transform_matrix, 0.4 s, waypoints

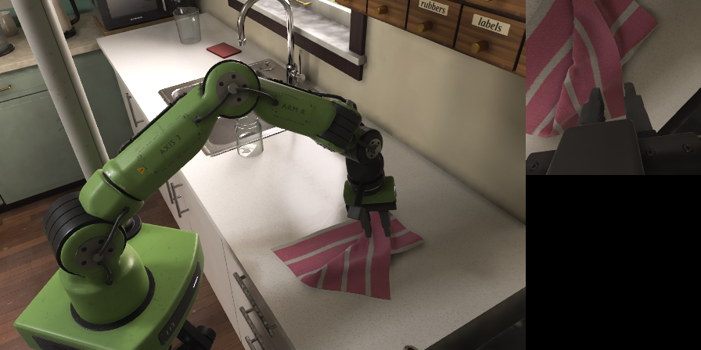R 464 303 92, 23 4 -97, 97 7 23, 28. Camera 469 -362 755, -28 74 -62, 95 29 -7
matrix: -0.072 0.970 0.232 0.464 0.997 0.065 0.038 0.303 0.022 0.234 -0.972 0.092; gripper: 0.028

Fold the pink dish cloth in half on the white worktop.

matrix: -0.275 0.961 0.016 0.490 0.961 0.275 0.006 0.230 0.002 0.017 -1.000 0.074
